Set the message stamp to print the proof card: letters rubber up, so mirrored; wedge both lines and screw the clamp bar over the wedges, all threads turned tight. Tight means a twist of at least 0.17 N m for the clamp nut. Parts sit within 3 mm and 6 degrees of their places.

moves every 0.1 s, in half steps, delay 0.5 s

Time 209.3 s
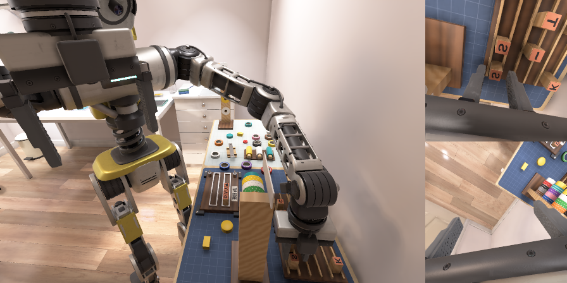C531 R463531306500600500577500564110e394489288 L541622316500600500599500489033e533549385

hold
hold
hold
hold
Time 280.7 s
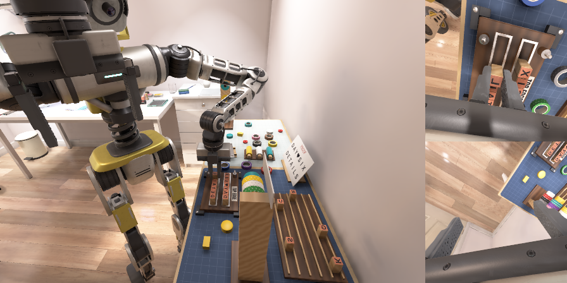C531 R454531317500600500577500564110e385489300 L495617388500600500599500490017e536546445

hold
L501506497
L499512494
L498516496
L499516498
L501512497
L501508497
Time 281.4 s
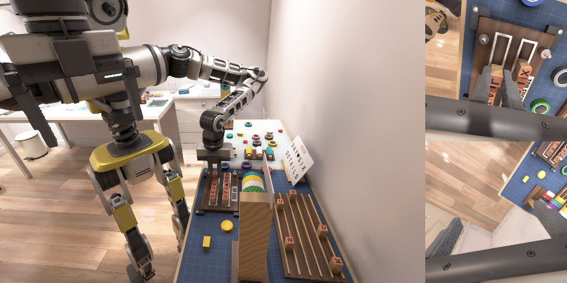C531 R454531317500600500577500564110e385489300 L495617388500600500599500490017e536546445

hold
hold
hold
L500500500500500500510
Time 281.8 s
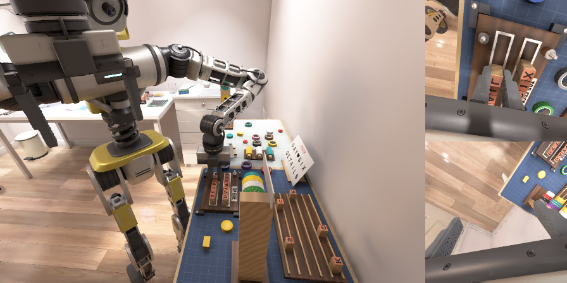C531 R454531317500600500577500564110e385489300 L494621387500600500599500490017e536548443

L500500500500500500508
hold
hold
L500486500
L500458500
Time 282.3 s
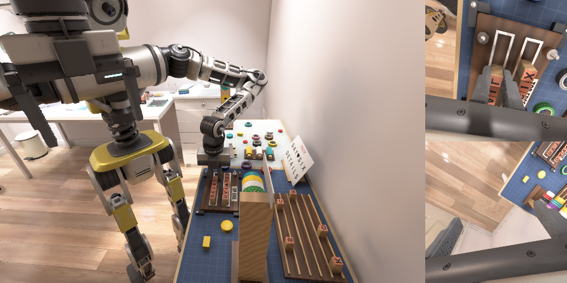C531 R454531317500600500577500564110e385489300 L494621387500600500599500490017e536548443

L524450490
L561468471
L589488459500500500504
L600498454
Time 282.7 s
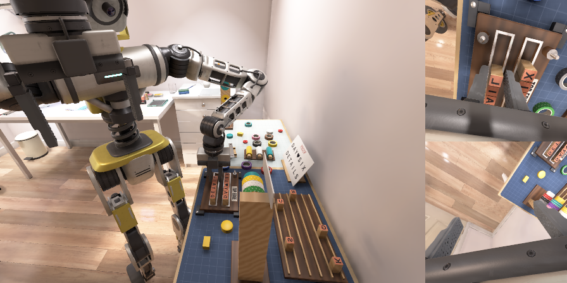C531 R454531317500600500577500564110e385489300 L494621387500600500599500490025e536548443

L600500454e506484489
L600500454e506486478
L599498452500500500504
L596498449
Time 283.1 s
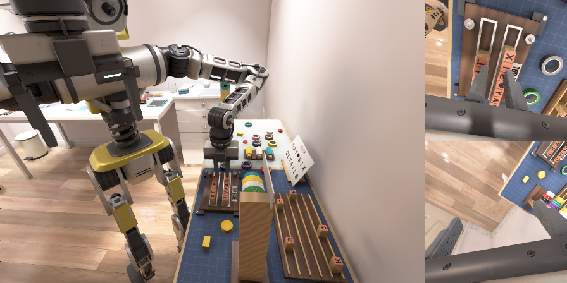C531 R454531317500600500577500564110e385489300 L506613381500600500599500490029e537542445

L584500439
L568500422
L544500406
L518500396
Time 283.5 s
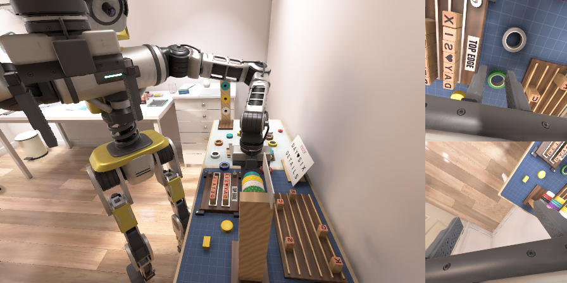C531 R454531317500600500577500564110e385489300 L528613371499600500599501490033e538540440

L499500393
L490500393
L490500408
L492500433
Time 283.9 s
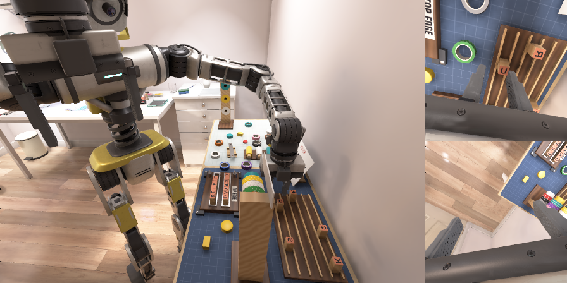C531 R454531317500600500577500564110e385489300 L543613357499600500599501490033e538541430

L494500461
L497500484
hold
hold
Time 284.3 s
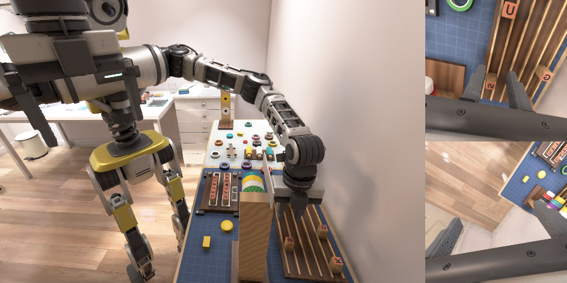C531 R454531317500600500577500564110e385489300 L543613332499600500599501490033e529544401

hold
L502526499
L501548497
L499550498
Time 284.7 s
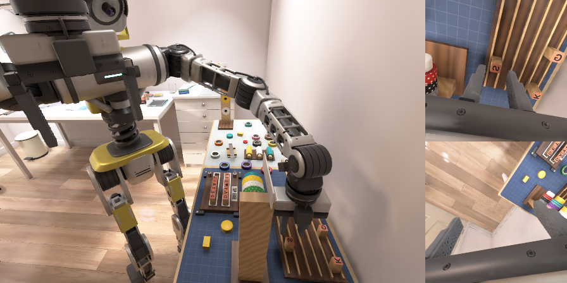C531 R454531317500600500577500564110e385489300 L542613327500600500599500490033e525544395

L499538498e488510488
L500522500
L500506500
hold
L500500500500500500467
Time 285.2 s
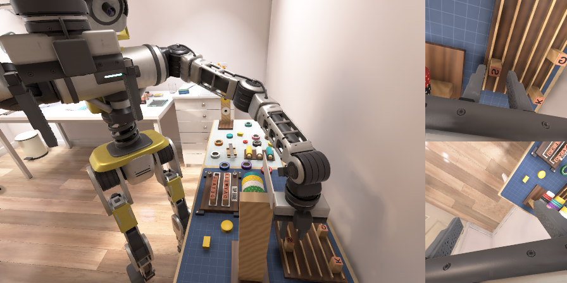C531 R454531317500600500577500564110e385489300 L542619326500600500599500490033e522547393

L500500500
hold
hold
hold
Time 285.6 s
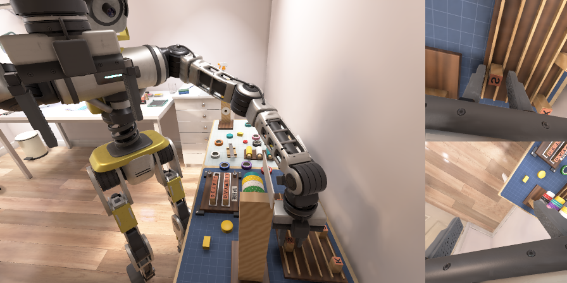C531 R454531317500600500577500564110e385489300 L542623326500600500599500490033e521548392

hold
L500474500
L502448504
L503436523
L505440550
L507462576500500500500
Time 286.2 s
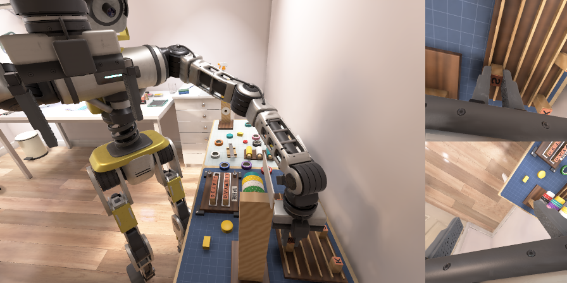C531 R454531317500600500577500564110e385489300 L542623326500600500599500490017e521548393

L509488594
L506502602
L499502603e526488600
L482502598
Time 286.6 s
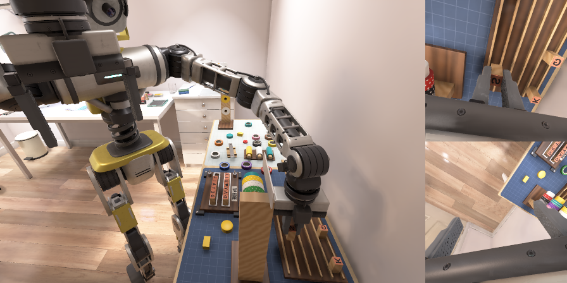C531 R454531317500600500577500564110e385489300 L542612330500600500599500489017e526544397

L463502590
L443502580
L427500567
L417500559
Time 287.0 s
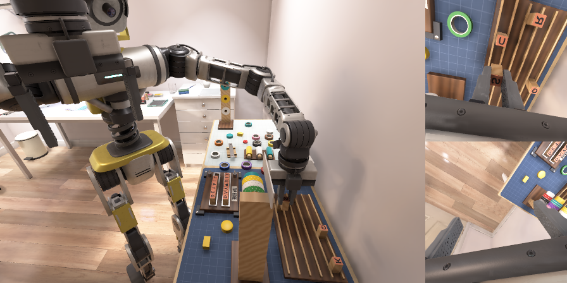C531 R454531317500600500577500564110e385489300 L544609353500600499599499490017e537540424

L412500554
L412502554
L412502554e496498526
L412500554e496498521
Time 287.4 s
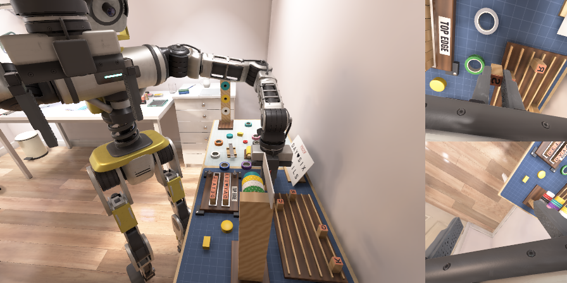C531 R454531317500600500577500564110e385489300 L532609371500600499599499490017e538539442

L415502551e496506515
L426514541
L441526530
L466532513
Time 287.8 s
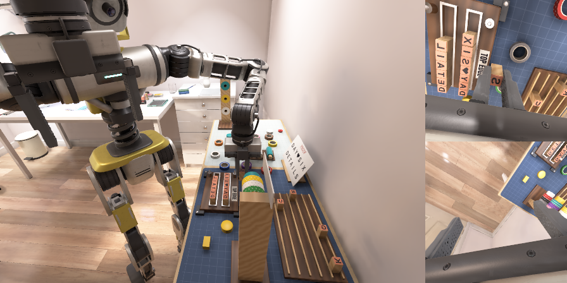C531 R454531317500600500577500564110e385489300 L513609384500600500599500490017e537539450

L488534499
L499522494
hold
hold
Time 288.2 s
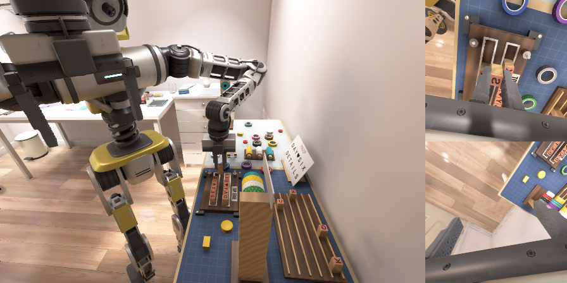C531 R454531317500600500577500564110e385489300 L496612393500600500599500490017e536542451

hold
L500506496
L499512494
L500516496
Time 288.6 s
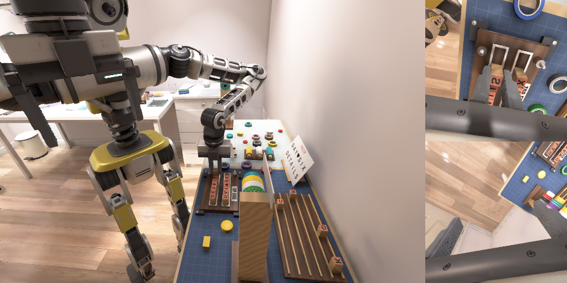C531 R454531317500600500577500564110e385489300 L495617392500600500599500490017e536545449

L501516497
L499512498
L499508498
L499506498
hold
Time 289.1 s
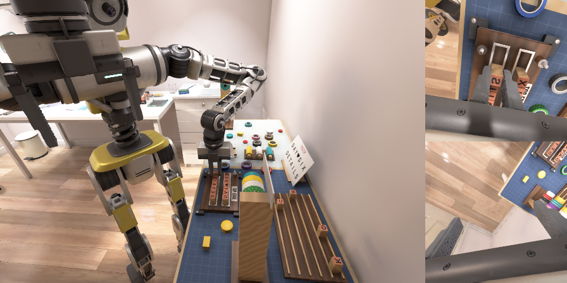C531 R454531317500600500577500564110e385489300 L495619392500600500599500490017e536545449

hold
L500500500500500500510
L500500500500500500508
hold
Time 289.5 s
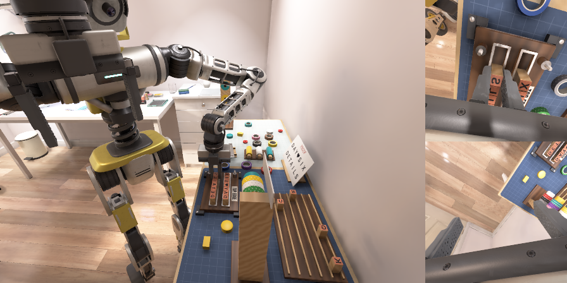C531 R454531317500600500577500564110e385489300 L495621391500600500599500490017e536547448

hold
L500486500
L501458497
L498452475
L492470433
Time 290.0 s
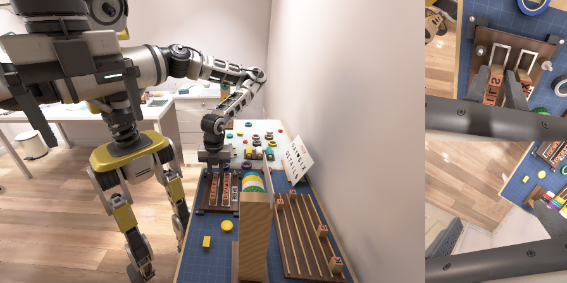C531 R454531317500600500577500564110e385489300 L495621391500600500599500490025e536547448

L488488403500500500503e501514397
L487496392
L487498392
L487500392500500500500
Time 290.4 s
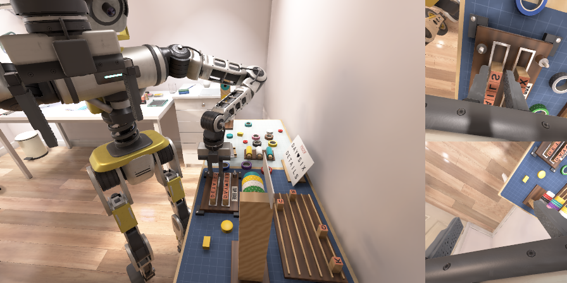C531 R454531318500600500577500564110e385489300 L495615390500600500599500490025e536545446

L487500392
L487500392
L487504396500500500503
L489510400
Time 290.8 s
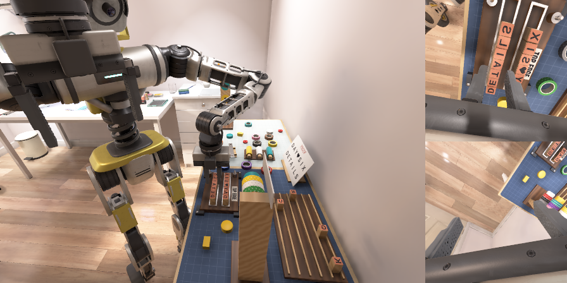C531 R454531317500600500577500564110e385489300 L492613369500600500599500490028e535548423

L492520423
L497534458
L501532487
L501516497
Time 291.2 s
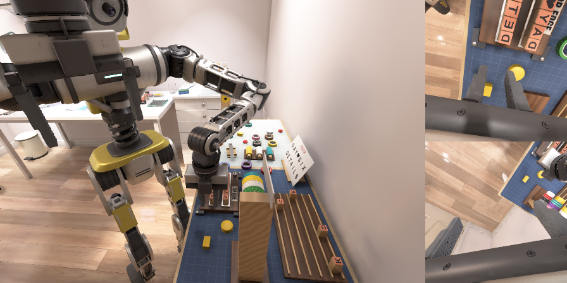C531 R454531317500600500577500564110e385489300 L490613348500600500599500490028e530550408

L500504500
hold
hold
hold
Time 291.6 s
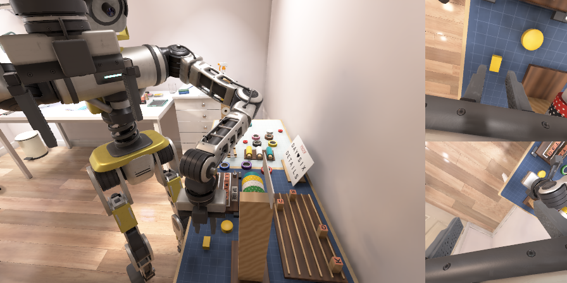C531 R454531317500600500577500564110e385489300 L488617331500600501599500490031e521552394

L500520500e497502499
L499538498
L499540498
L500532500
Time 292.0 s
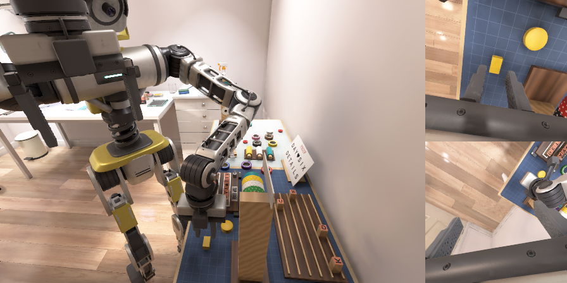C531 R454531317500600500577500564110e385489300 L488619331500600500599500490031e520553394

L501518502
hold
L500500500
L500500500500500500469
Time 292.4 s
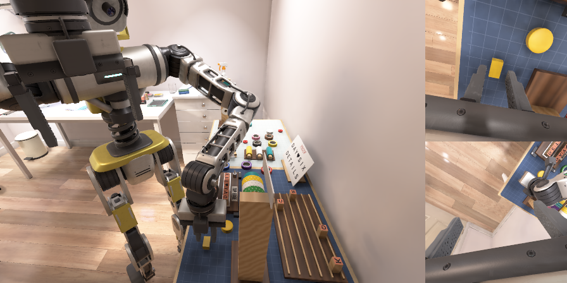C531 R454531317500600500577500564110e385489300 L488626331500600500599500490031e519555394

hold
hold
hold
hold
hold
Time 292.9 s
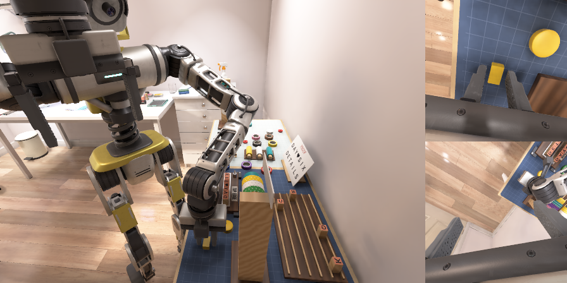C531 R454531317500600500577500564110e385489300 L488628331500600500599500490031e518556394

L500480500
L500458500
L499436498
L500422500
L500418500
L498426501500500500500e514462496
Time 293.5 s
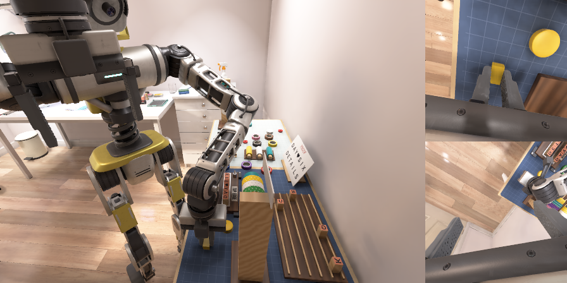C531 R454531317500600500577500564110e385489300 L488627331500600501599500490017e519556394

L500446500
L501466502
L500482500
hold
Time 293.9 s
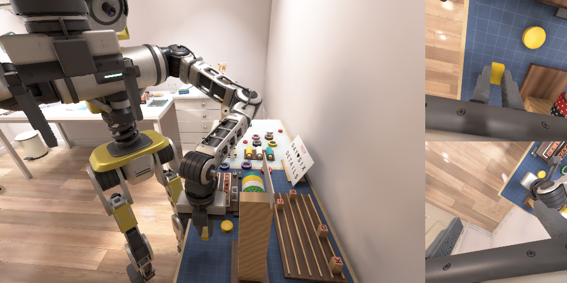C531 R454531317500600500577500564110e385489300 L488612331500600500599500490017e522549394

hold
hold
hold
B499500501
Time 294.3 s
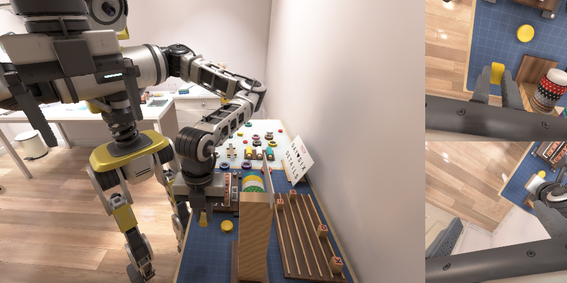C531 R454531317500600500577500564110e385489300 L488602331500600500599500490017e524544394

B490500509
B476500523
B464499534
B461499536
L501500502 B470499527
B487499512
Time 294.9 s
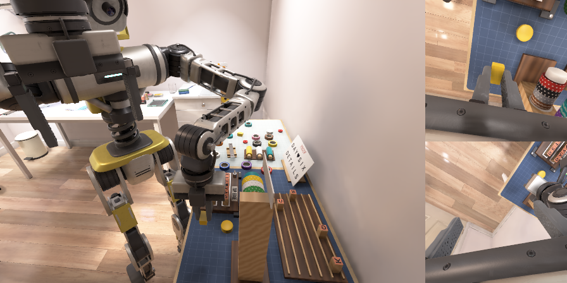C531 R454531318500600500577500564110e385489301 L488601332500600500600500490017e523544396

L502504495
hold
hold
hold
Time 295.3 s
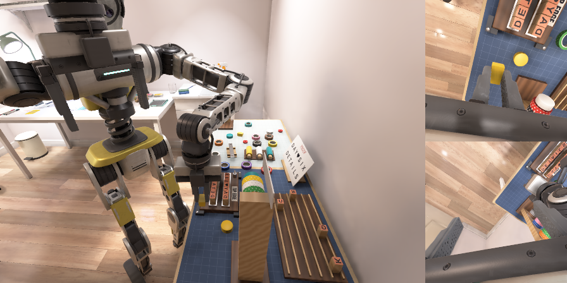C531 R452531334500600500570500571110e386489309 L485601351500600500600500500017e514544418

hold
hold
L500500500
hold
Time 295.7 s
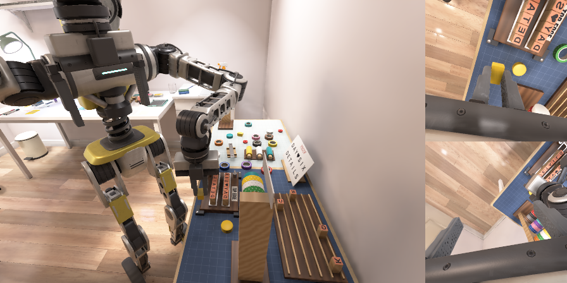C531 R453531334500600500570500572110e386489309 L485602352500600500600500501017e513544418

hold
L505504522500502500500
L511510545
L516514567500504500500
